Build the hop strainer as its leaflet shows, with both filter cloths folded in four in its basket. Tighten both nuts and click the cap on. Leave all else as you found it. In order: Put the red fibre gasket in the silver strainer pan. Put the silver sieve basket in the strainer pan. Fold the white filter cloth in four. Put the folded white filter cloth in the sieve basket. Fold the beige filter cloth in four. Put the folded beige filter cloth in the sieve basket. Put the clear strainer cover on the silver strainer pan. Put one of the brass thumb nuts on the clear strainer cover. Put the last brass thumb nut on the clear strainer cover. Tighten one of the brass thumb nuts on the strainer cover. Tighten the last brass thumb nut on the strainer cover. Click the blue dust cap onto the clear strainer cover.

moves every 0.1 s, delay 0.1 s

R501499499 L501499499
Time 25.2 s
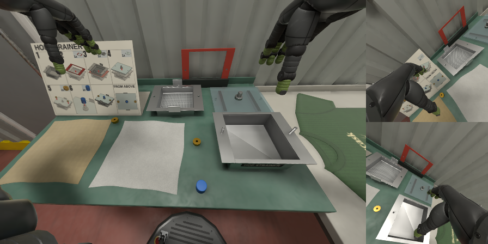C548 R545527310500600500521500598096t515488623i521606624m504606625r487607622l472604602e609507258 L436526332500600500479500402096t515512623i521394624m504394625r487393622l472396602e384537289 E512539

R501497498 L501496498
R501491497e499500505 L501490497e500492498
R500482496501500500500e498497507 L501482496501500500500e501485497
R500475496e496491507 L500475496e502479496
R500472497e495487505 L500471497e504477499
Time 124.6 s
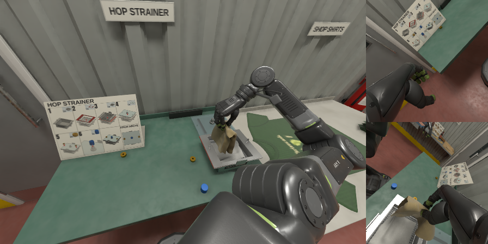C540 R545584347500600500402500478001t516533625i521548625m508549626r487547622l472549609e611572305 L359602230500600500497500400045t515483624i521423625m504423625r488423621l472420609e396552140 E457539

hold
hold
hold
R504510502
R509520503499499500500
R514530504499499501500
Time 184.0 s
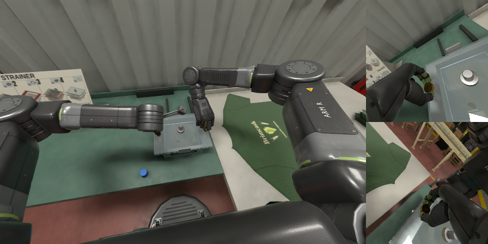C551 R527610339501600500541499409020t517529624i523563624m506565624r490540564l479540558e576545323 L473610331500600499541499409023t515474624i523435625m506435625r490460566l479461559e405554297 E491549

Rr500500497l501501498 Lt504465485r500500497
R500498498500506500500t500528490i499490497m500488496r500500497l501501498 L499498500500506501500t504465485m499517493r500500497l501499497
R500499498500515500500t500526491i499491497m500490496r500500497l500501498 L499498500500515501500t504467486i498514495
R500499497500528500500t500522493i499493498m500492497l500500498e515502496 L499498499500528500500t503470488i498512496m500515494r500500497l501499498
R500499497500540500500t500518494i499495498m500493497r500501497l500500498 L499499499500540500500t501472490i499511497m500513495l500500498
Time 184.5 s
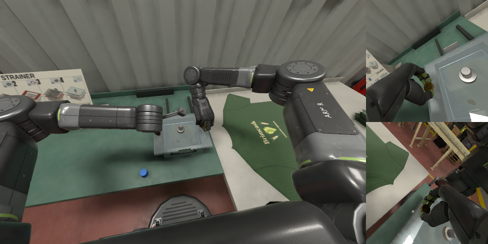C551 R527609339501600500534500406019t516529624i523562624m506564625r490540560l479541554e577545323 L473610331499600499533499406019t516471624i523438624m506436624r490460561l479460555e403553296 E491549

R500499497500549500500t500516495i499497499m500494498l500501498e532502489 L499499499500548500500t500475491i499509497m500511495r500499497l500500498e462491472
R500499497500554501500t500514496m500495498 L499499498500553500500t500477492i499509497m500510496l500500498
R499499497500554501500t500516496r499501499l500501499e542501481 L499499498500554500500t499479494i498507498m499509497r500499498l500499498
R499499498500552500500t501517495i500496499m500493498r499501499 L499500498500552499500t499481494e479479479
R499499498500548500500t501519494i500495498m500493497 L499500498500548499500t498482495i499507498r499499498e492463490
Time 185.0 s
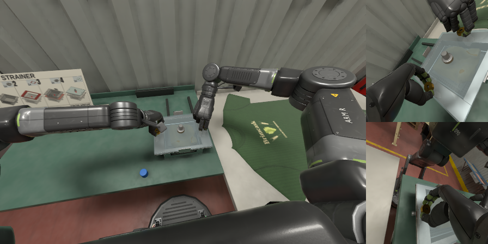C551 R527610338501600500458500409021t514528624i523562624m506565625r490541557l478542552e592546317 L473610330498600499458498409020t516471624i524437625m506435625r490459558l479459552e388550285 E491549

R499499498500543501500t502519494m500492497r500501499e522498487 L498499499500542499500t499483495m500509497l500499499e500465496
R500499498500539501500 L498499500500538499500m500509496r499499499
R500498498500536501500t502521493i499494498m500491496r500501499 L498499499500536499500e501502503
R499498498501538500500t503522493i498493498m500490496 L498499499500538499500
R499498499500539500500t503523493i498492498m500488496 L498499499500540499500
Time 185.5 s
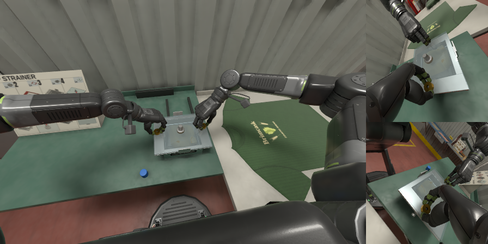C550 R526610338500600499409500458020t514529624i524562624m506566625r490543556l478542551e607545308 L472610330498600500409498458020t516471624i524437625m506435625r490458556l478458551e386540283 E491549

R499498499500540500500t503523492i498491498m500487496e516485483 L499499500500540499500t499481494i499509497m500511496r500499500e510521512
R499499499500538500500 L499499500500538499500
R499499499501535500500t503521493m499487495e507478489 L499499500500535499500
R499499499500533500500t503519494i499492498m499488496 L499499499500533499500
R499499499500532500500t503518495i499493498m499489496e504496494 L499499499500533500500t498486496i498506499m500509497e522506517
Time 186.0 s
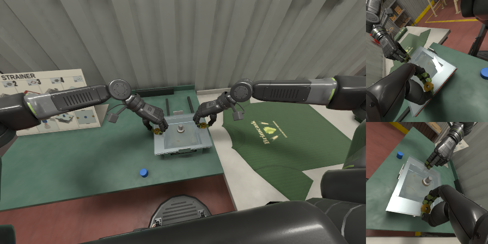C551 R526610338500600499402500521020t515530624i523563625m507566625r490543556l478542551e615538300 L472610330500600500402499520020t516471624i524437625m506434625r490457556l478458551e392549289 E491549

R499499498500533500500t502516495m500490496e506513496 L499499500500534500500t498488496i499505498m500508497
R500500498500534500500t502516496i499494498m500491497e507525498 L499499500500534500500i499505499
R500500498500538499500t502514496m500492497 L499499500501537500500t498487496i499506498
R499500499499545499500i499495498e492535511 L499499500501544501500t499483495i498507498m500510496
R499500499500551499500t502512496 L499499500501550501500t500477492i498510496m500513494
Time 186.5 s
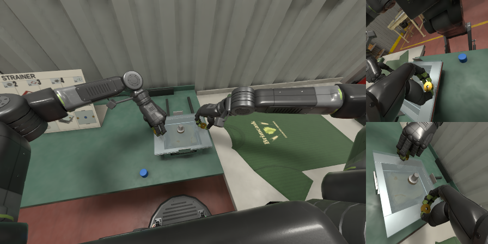C550 R525610338499600500428500570020t515530624i523564625m506567625r490543556l478542551e616543299 L472610330501600501429500570020t515471624i524436625m506434625r490457556l478458551e403552297 E491549

R500500500500552500500 L499499500500551501500e540496518
R500499500500548500500t501507498i500496499m500495498 L499499500500547500500t500487496i499506498m500507497
R500499499500539499500t499501500i500499500m500499500 L499499500500537500500t500499499i500500501m499500500
R500499498500527499500t499499500i500501500m500501500 L499499499500526500500t500501500i500499501m500499501
R500499498500515499500t499499500i499501500m500502500 L499499499501514501500t500502500i500498500m500498500
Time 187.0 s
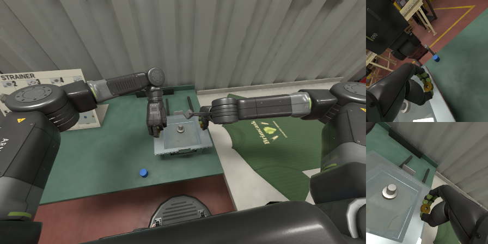C551 R525610338498600500499500600021t516529624i524564625m507567625r490543556l478542551e605552309 L472610331501600500499500600021t514471624i523436625m506434625r490457556l478458551e420551304 E491549

R500499498500501499500t499498500i499502500m500502500e497497502 L500499499501502501500t500502500i500498500m500498500
R500499499500486499500t499498500i500502500m500502500e511495493 L501499499500487500500t500502500i500497500m500497500e495498498
R500499499500471500500t500495500i500505500m500504500r500498502l500499501 L500499499500471500500t500503500i500497500m500497500
R500500499499457500500i500506500m500503500r500498506l500500503 L499499499500456500500i500497500m500498500r500501502l500501501
R500499499500450500500i500503500m500501500r500500505l500499503e534492470 L499499498500450500500r500500503l500500502e463504485
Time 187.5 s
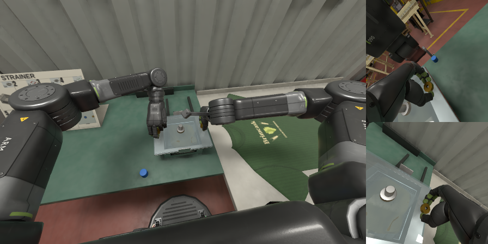C551 R525610338500600500494500600028t514526624i524568625m507571625r490542556l478542551e606551309 L472610331501600500494500600028t514475624i523433625m506430625r490457556l478458551e419550304 E491549

R500498499501450500500m500499500r500499503l501497504e526487474 L499499498500450500500i500498500
R499497499501453501500r500500502l501498505 L499498499500453500500t500501500r500500503l500500503
R499498500500455501500r500500502 L499499499500456499500r500500503l501502505
R499498501500458501500r500500502 L499500499500459499500i500499500r500503504l501502503e467498479
R499498501500460502500r500500502l500500502 L500499499501460499500r500502505l500501502
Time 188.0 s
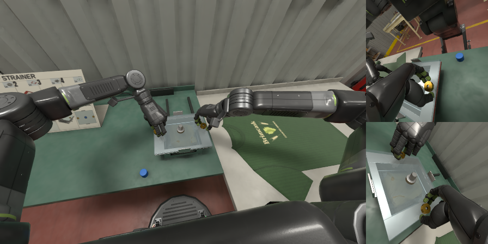C550 R526610338501600499425501566033t515523624i524571625m507571625r490541562l479539558e617547299 L472610331499600500424499565032t514476624i524430625m506429625r490458560l478459555e402552296 E491549

R499497500500461501500r500500502 L500498499501461499500l500500502
R500498499500460501500r500500502e491501510 L500498499501460499500e475489479
R500498499501459501500 L499498499500459500500r500500502
R500499500501459501500r500499501 L499499499500460500500r500500501l501500501e486475485
R499499499500462500500 L500499498500463499500
